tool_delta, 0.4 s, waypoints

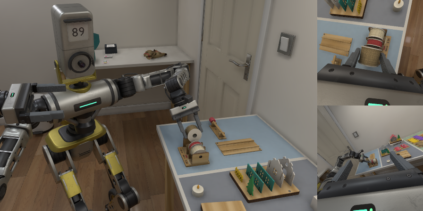R -261 271 575, 96 7 27, 25 20 -95, 110. L 133 537 822, 35 82 -45, -93 29 -21, 57. Base. Camera 626, 0 45 89, 100 1 0

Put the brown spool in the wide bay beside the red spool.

R500500500 L495503510500495501494 B500500500
